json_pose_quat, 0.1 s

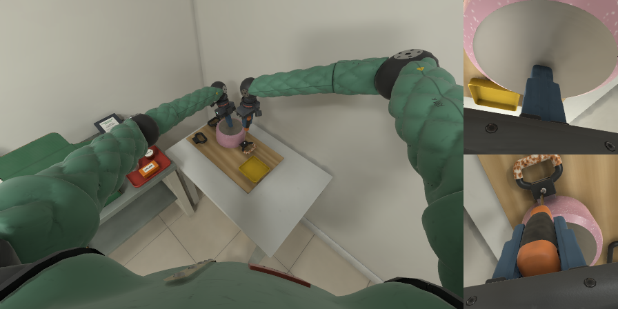R 855 -15 956, 0 0 -100, -71 71 0, 29. L 926 78 865, -28 -32 -91, 76 -65 0, 0. Base. Head 5 53. Camera 140 6 1662, 58 5 -81, 8 -100 0
{"right": {"position": [0.855, -0.015, 0.956], "rotation": [0.001, -0.382, 0.924, -0.001], "gripper": 0.029}, "left": {"position": [0.926, 0.078, 0.865], "rotation": [0.089, 0.886, 0.409, -0.199], "gripper": 0.000}, "base": [0.000, 0.000, 0.000], "head": [0.082, 0.934]}

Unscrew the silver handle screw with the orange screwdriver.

{"right": {"position": [0.853, -0.015, 0.956], "rotation": [0.000, -0.156, 0.988, -0.001], "gripper": 0.000}, "left": {"position": [0.925, 0.078, 0.857], "rotation": [0.089, 0.886, 0.410, -0.197]}, "head": [0.080, 0.932]}
